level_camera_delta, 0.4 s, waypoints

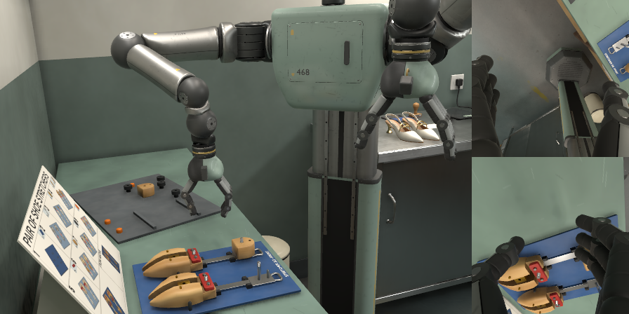R -91 474 1123, 2 100 0, 100 -2 2, 63, tips 0 -42 145, 23 38 147, 0 39 147, -23 39 147. L 288 222 781, 0 100 0, -89 0 45, 126, tips 0 76 145, 23 -74 147, 0 -74 147, -23 -74 147. Base. Camera 1429, -1 29 96, 100 4 0

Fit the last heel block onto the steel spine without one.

R401497613501538501499t500501500i500500500m500500500r500500500 L500500500500500500500 B500500500
